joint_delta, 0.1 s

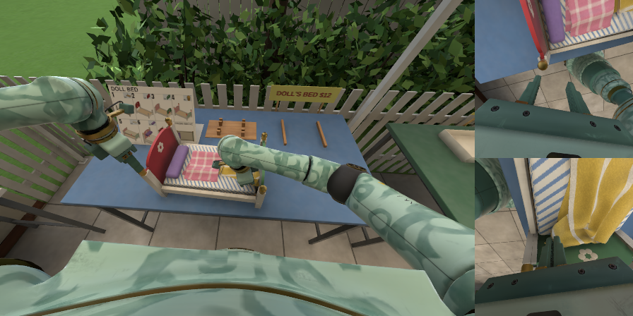R joints 55 5 -81 86 94 -137 26, 394 -22 945, 10 -29 -95, 98 21 4, 2. L joints 111 76 -116 128 118 -97 53, 336 332 1100, -1 0 -100, -48 -88 1, 50. Torso joints 456. Base. Head 4 54. Camera 104 6 1484, 58 4 -81, 8 -100 0

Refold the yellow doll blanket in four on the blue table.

R509499499501518491510498 B500500500
